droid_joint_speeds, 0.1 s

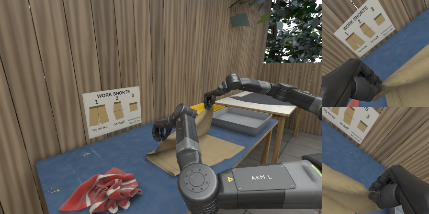R joints 109 40 -84 91 -120 72 -126, 651 -183 214, 20 0 -98, 98 0 20, 0, tips 17 37 124, 22 52 126, 5 49 126, -12 47 122, -28 49 109. L joints 80 38 -58 93 38 -74 46, 670 201 133, 26 0 -97, -97 -1 -26, 0, tips 16 -38 124, 22 -51 126, 5 -49 127, -12 -47 121, -28 -49 109. Torso joints 196. Base. Camera 136 697 491, 71 -66 -26, -68 -73 -3

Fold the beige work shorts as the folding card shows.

[-0.08, 0.20, -0.03, 0.44, -0.20, 0.01, 0.28, 1.00, 0.000, 0.000, 0.000, 0.000, 0.000, 0.000, 0.000, 0.000, 0.000, 0.000, 0.000, 0.000, 0.000, 0.000, 0.000, -0.10, 0.10, 0.01, 0.21, -0.05, -0.03, 0.09, 1.00, 0.000, 0.000, 0.000, 0.000, 0.000, 0.000, 0.000, 0.000, 0.000, 0.000, 0.000, 0.000, 0.000, 0.000, 0.000, 0.000, 0.000, 0.000, 0.00]
